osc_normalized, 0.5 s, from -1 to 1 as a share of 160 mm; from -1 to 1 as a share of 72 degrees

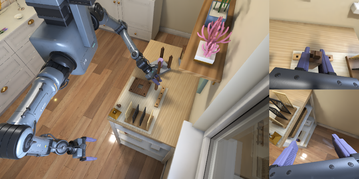R 212 -456 1062, 58 24 -77, 37 -93 -1, 94. L 513 156 988, 73 -23 -64, -30 -95 0, 26. Base. Camera 507 -608 2045, -13 52 -84, 97 23 -2

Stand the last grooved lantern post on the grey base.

[0.000, 0.000, 0.000, 0.000, 0.000, 0.000, -1.00, -0.412, 0.594, -0.006, 0.002, -0.001, -0.136, 1.00, 0.000, 0.000, 0.000]
